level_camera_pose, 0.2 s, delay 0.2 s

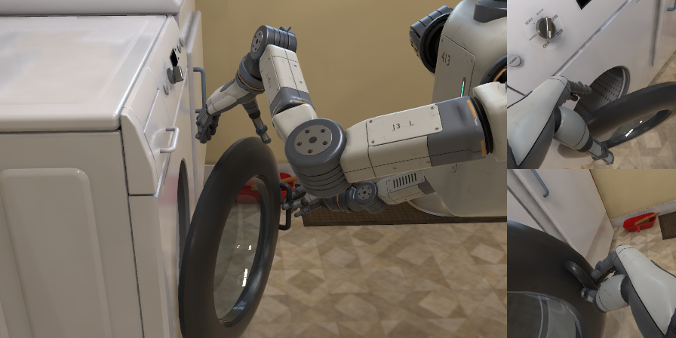R 80 689 1218, -90 44 -2, -3 0 100, 1, tips 16 36 124, 19 50 124, 5 55 125, -13 54 121, -28 51 110. L -32 416 1004, 13 97 18, 92 -5 -40, 96, tips 15 12 123, 21 -106 124, 4 -106 125, -13 -107 122, -28 -104 102. Camera 1169, 0 44 90, 100 0 0
R520672555410544498497500600001t500500500i500500500m500500500r500500500l500500500 L492604501513597518592495460096t500500500i500500500m500500500r500500500l500500500

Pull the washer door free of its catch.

R529671549410543502502500600000t502532484i501488495m500489495r501496499l500501500
